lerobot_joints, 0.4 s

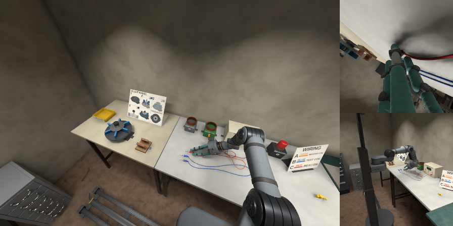R joints 24 -29 78 82 -89 -70 132, 553 211 23, -16 81 -57, 10 -56 -82, 30. Torso joints 859. Base. Camera 18 200 843, 71 29 -64, 37 -93 0
{"j1.pos": 23.7, "j2.pos": -28.9, "j3.pos": 78.5, "j4.pos": 82.3, "j5.pos": -88.9, "j6.pos": -69.8, "j7.pos": 132.2, "grip.pos": 23, "t1.pos": 858.9, "forward.pos": 0.0, "left.pos": 0.0, "turn_left.pos": 0.0}

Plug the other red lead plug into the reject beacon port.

{"j1.pos": 23.8, "j2.pos": -29.3, "j3.pos": 78.1, "j4.pos": 82.8, "j5.pos": -89.0, "j6.pos": -69.1, "j7.pos": 131.7, "grip.pos": 0, "t1.pos": 858.6, "forward.pos": 0.0, "left.pos": 0.1, "turn_left.pos": 0.0}
